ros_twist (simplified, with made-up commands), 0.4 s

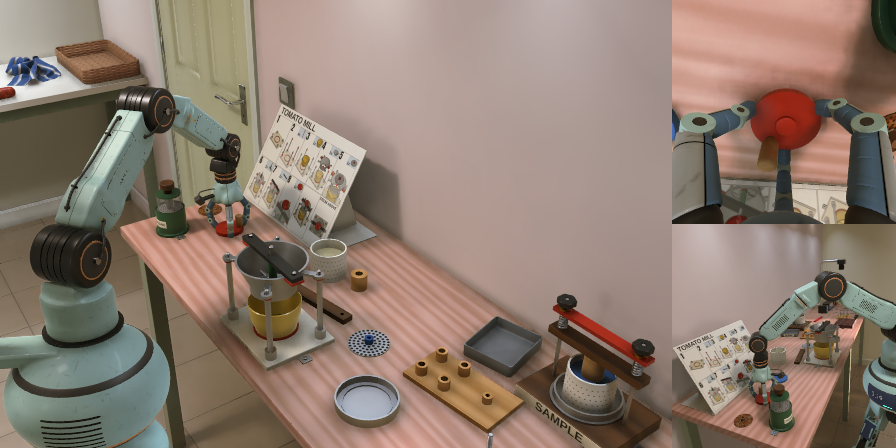R 508 -289 14, 1 0 -100, 100 9 1, 70, tips 0 -41 146, 39 22 146, -38 22 146. Base. Camera -1334 -411 1043, 87 -9 -49, -10 -99 0

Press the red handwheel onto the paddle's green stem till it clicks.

twist: {linear: {x: -0.002, y: -0.001, z: 0.066}, angular: {x: 0.00, y: 0.00, z: 0.00}}
gripper: {position: 0.055}
thumb: {thumb_x: 0.000, thumb_y: 0.000, thumb_z: 0.000}
index: {index_x: 0.000, index_y: 0.000, index_z: 0.000}
middle: {middle_x: 0.000, middle_y: 0.000, middle_z: 0.000}
cmd_vel: {linear: {x: 0.000, y: 0.000}, angular: {z: 0.000}}
